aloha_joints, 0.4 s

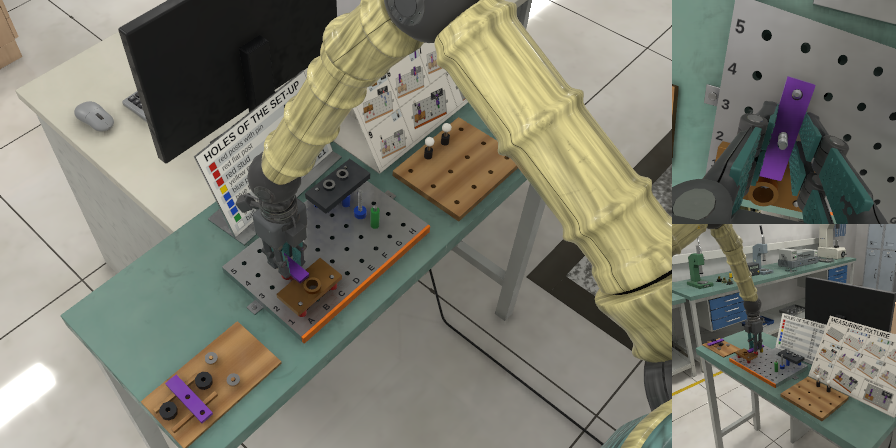R joints 126 21 -2 100 -25 -26 24, 726 -409 72, 1 0 -100, -34 -94 0, 23. Torso joints 767. Camera 274 266 1212, 28 -54 -79, -91 -42 -3
[2.198, 0.364, -0.036, 1.744, -0.435, -0.448, 0.419, 0.21, 0.767]

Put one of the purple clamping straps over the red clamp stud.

[2.199, 0.372, -0.032, 1.742, -0.433, -0.456, 0.413, 0.30, 0.766]
